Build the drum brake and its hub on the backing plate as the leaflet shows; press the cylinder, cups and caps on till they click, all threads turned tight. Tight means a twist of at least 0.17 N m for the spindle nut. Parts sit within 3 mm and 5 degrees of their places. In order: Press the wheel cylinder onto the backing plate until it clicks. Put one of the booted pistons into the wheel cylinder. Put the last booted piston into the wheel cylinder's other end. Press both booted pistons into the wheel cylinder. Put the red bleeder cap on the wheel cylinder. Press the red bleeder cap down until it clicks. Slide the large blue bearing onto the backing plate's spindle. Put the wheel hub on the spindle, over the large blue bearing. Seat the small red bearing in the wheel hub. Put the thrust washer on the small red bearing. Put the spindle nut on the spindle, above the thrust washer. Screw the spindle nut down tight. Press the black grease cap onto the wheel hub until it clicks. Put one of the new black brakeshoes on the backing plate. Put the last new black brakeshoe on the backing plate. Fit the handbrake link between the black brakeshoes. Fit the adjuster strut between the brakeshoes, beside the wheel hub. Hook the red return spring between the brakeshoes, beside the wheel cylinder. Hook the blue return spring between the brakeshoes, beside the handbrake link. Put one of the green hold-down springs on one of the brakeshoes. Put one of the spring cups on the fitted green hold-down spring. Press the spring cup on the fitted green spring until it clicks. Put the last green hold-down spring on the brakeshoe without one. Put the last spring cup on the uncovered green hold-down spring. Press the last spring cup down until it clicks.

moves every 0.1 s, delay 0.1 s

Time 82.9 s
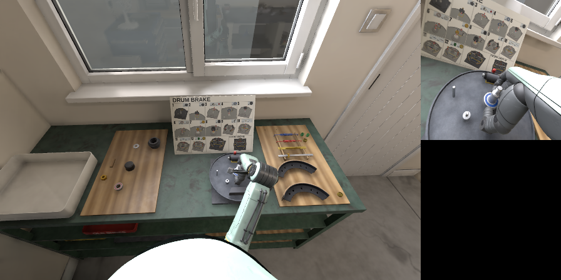C547 R528677362475597506523500597025t523526629i524586631m508554576r487552567e503663261 E486548

Rt499500500i499501500m500499506r500498506
Ri499500499m500498509r500497508
Ri499500499m500499509r500497508
Rm500500507r500499506
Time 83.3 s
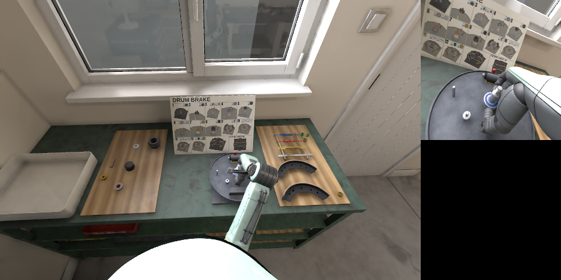C547 R528677362475597506523500597026t522525629i523587630m508552584r487549574e503663261 E486548

Ri499500500r500500504
hold
R500495500t500497501i499503502m500500501
R500486500t499495504i499505504r500500501
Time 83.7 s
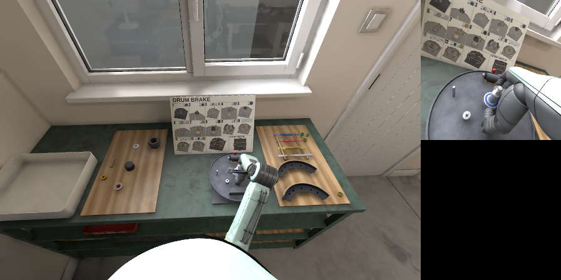C547 R528677362475597506523500597026t522525629i522588630m508552589r487549579e503663261 E486548

R500479500
R500476500
R500476500
R500475500
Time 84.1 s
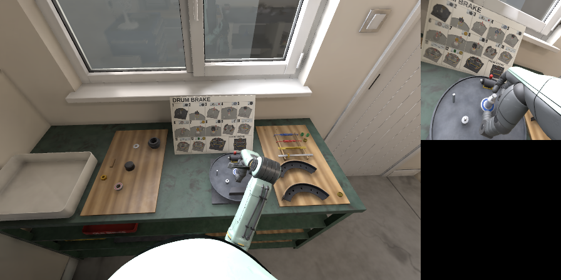C547 R528668362475597507523499597033t521520633i521592634m508552589r487549580e505662264 E486548

R498475500
R496473502
R484481506499497499500
R467494512499493498500
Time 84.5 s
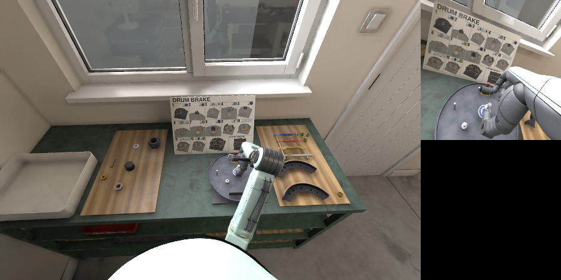C547 R526657362476597507523499597033t521520633i521592634m508552589r487549580e508660270 E486548

R453505517499491497500
R445508519500490497500
R442506519500489497500
R441502518500490497500
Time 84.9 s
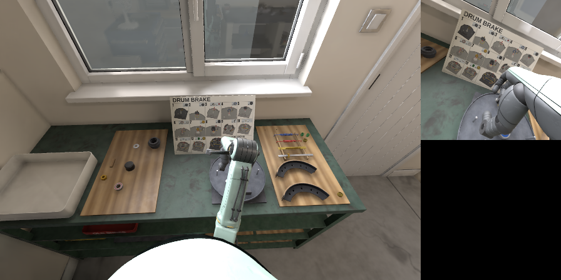C547 R506658369480598502509500600033t521520633i521592634m508552589r487549580e503659274 E486548

R441499518500490497500
R440498518501490497500
R440499519501490497500
R441500520501490497500
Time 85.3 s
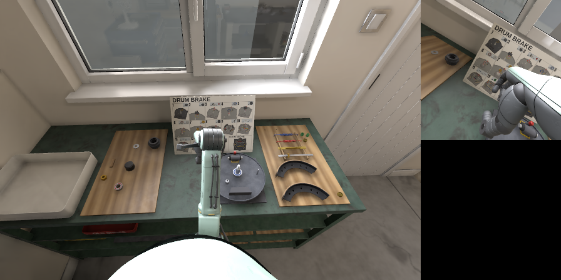C547 R479658377485599499494500600033t521520633i521592634m508552589r487549580e495657281 E486548

R442501523501490498500
R444504525501490498500
R446507528501489497500
R448510531502489497500
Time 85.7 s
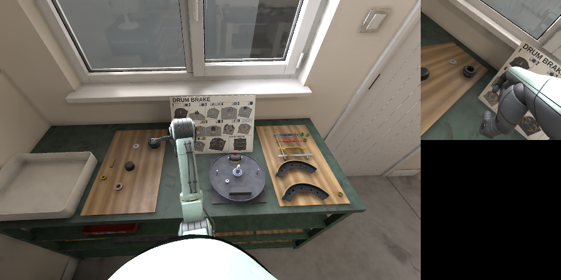C547 R454660388491600497478501598033t521520633i521592634m508552589r487549580e485653290 E486548

R452513534502489497500
R457516535502490497500
R462517536503490498500
R468518535503491498500
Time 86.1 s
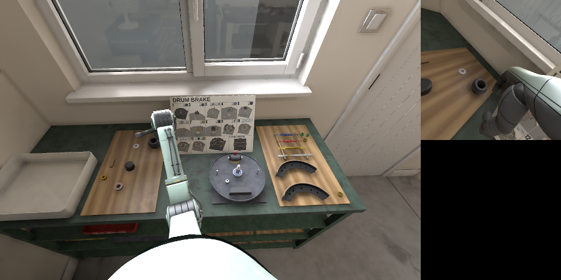C547 R434666402497600497462502593033t521520633i521592634m508552589r487549580e476644302 E486548

R473517532503492498500
R481514525502494499500
R488510517502496500500
R496504509
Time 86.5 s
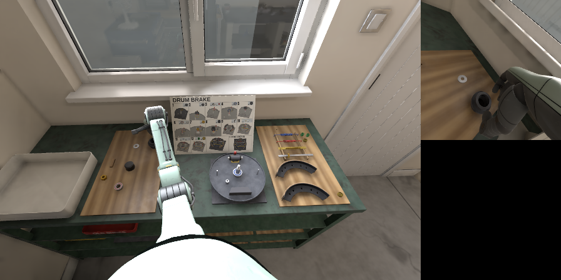C547 R423673415500600498452502588033t521520633i521592634m508552589r487549580e470634311 E486548

R501501503
hold
hold
hold
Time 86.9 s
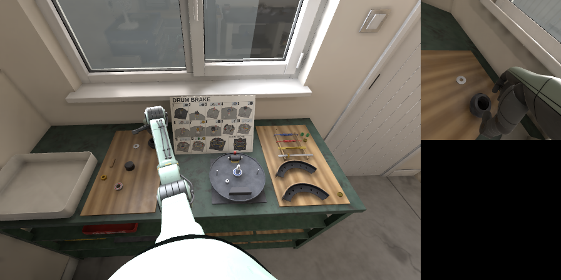C547 R423673416500600500451500587033t521520633i521592634m508552589r487549580e469633313 E486548

R498507500
R496513499
R496515498
R497514498
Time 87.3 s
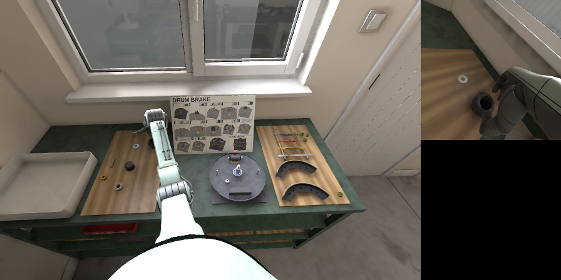C547 R421677416500600500451500587033t521520633i521592634m508552589r487549580e469633312 E486548

R499512499
R500509500
R500506500
hold
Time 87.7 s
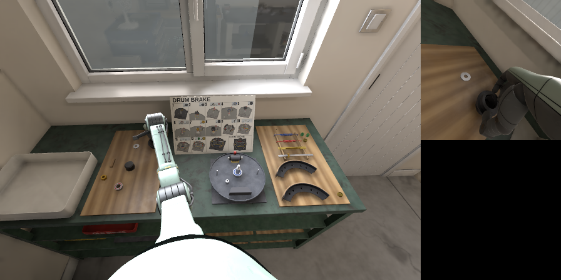C547 R421681416500600500451500587033t521520633i521592634m508552589r487549580e469634311 E486548

hold
R501503500t501504496i501496496
R501504500t501506496i501495496
Rt501505497i500500499
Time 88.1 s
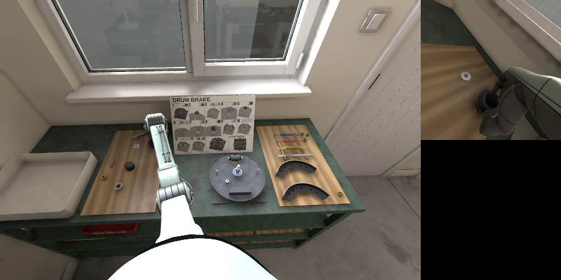C547 R421682416500600500451500587030t522522631i522591632m508552589r487549580e469634311 E486548

Rt499502501i500497501r500500499
Rt499502501i500496500m500500498r500500498
Rt500503500i500495499m500500497r500500497
Rt501505499m500500496r500500496
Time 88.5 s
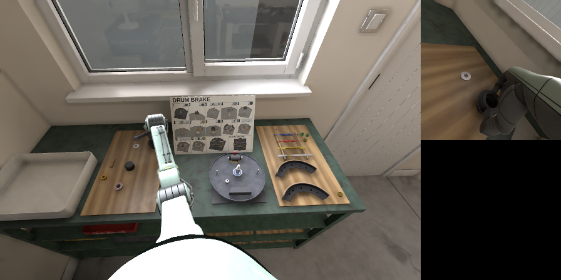C547 R421682416500600500451500587028t521523631i522589632m508552588r487549578e469635311 E486548

Rt501506499m500500496
Rt501506499i501495499m500500497r500501497
R500496500t501506498i501495498m500500497e500495500
R500489500t501507498i501494498r500501498e500487500
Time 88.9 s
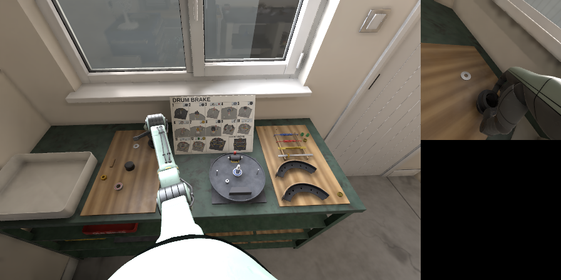C547 R421682416500600500451500587027t521524630i522589631m508552583r487549574e469635311 E486548

R500482501e500482501
R500482500t501508498i501493498m500501499r500500498e500484501
R500489499e500492500
Rt500509498i501491497m500500498
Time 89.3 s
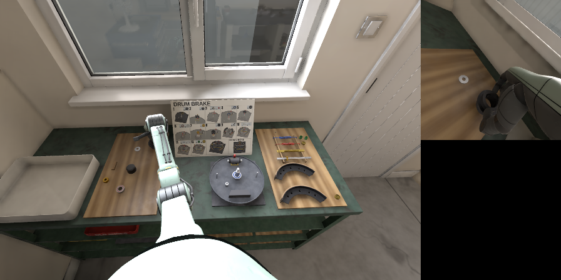C547 R421683416500600500451500587027t522524630i522589631m508553581r487550572e469635311 E486548

Rt501511496i502489496m500500498r500501499
hold
Rt501513495i502487495m500500499r500501498
R501497499
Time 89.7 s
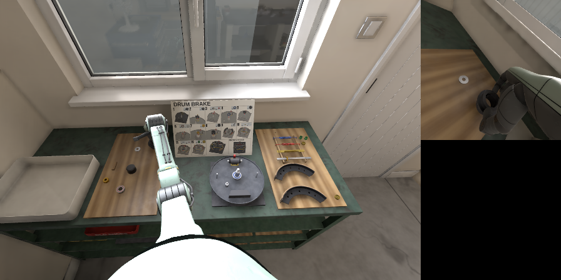C547 R421683415500600500451500587027t522525629i522588631m508553579r487551571e469635311 E486548

R507496492t501514495i502486495m500500498
R515494483500501500500
R522492474500502500500t501515495i502485495m500501498r500500499
R527491468500503500500
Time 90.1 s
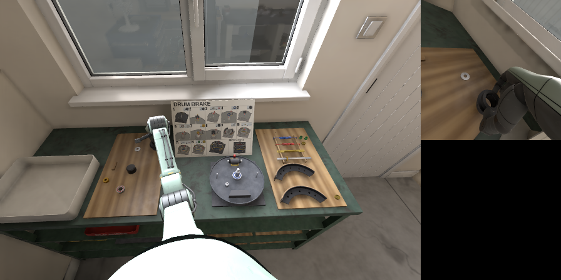C547 R426681410500600500452500588026t522525629i522588630m508553578r487551569e471638307 E486548

R531491464500503500500
R534490460499503500500
R537489457499504500500t501516495i502484495m500500499r500501499
R539488454499504500500
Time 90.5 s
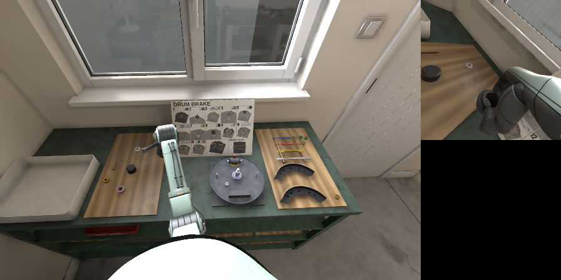C547 R439677394499600501457499590027t522525629i522588630m508554577r487551569e478650293 E486548

R541488453499504499500
R543487454499505499500
R544486456498505500500
R546484458498506500500
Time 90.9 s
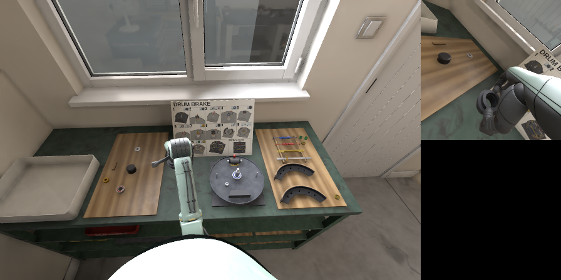C547 R457672374499600502464498593027t522525629i522588631m508554576r487552568e486659276 E486548

R547483461499506499500
R548482463499507499500
R551480466498508499500
R554479473498508500500
